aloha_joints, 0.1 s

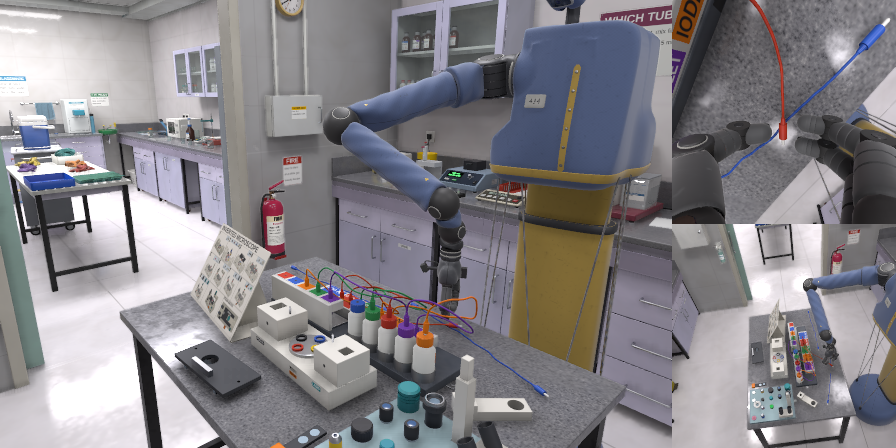R joints 74 33 -119 117 -61 -28 -32, 499 -125 48, 0 1 -100, -93 -38 0, 28, tips 0 -26 159, 15 25 160, -15 25 160. Torso joints 919. Base. Camera 1669 499 690, -71 -65 -27, -68 74 -1
[1.299, 0.567, -2.071, 2.040, -1.069, -0.488, -0.552, 0.18, 0.000, -0.026, 0.159, 0.015, 0.025, 0.160, -0.015, 0.025, 0.160, 0.919, 0.000, 0.000, 0.000]

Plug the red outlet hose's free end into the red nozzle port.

[1.292, 0.561, -2.076, 2.034, -1.063, -0.501, -0.570, 0.16, 0.000, -0.023, 0.159, 0.015, 0.023, 0.160, -0.015, 0.022, 0.160, 0.919, 0.000, 0.000, 0.000]
